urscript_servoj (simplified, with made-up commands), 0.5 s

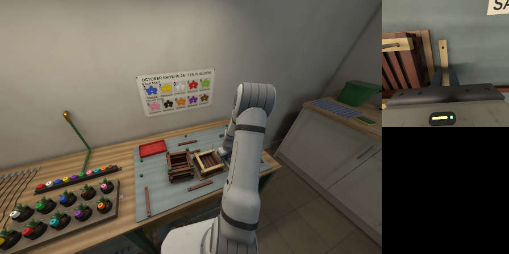R joints 26 35 118 0 27 -36, 478 -206 27, 1 0 -100, 16 -99 0, 15. Torso joints 502. Camera 8 131 726, 77 -17 -62, -22 -98 0
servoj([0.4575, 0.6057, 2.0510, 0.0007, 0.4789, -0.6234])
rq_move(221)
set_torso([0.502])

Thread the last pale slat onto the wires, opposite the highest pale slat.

servoj([0.4529, 0.5039, 2.0442, -0.0013, 0.5914, -0.6128])
rq_move(255)
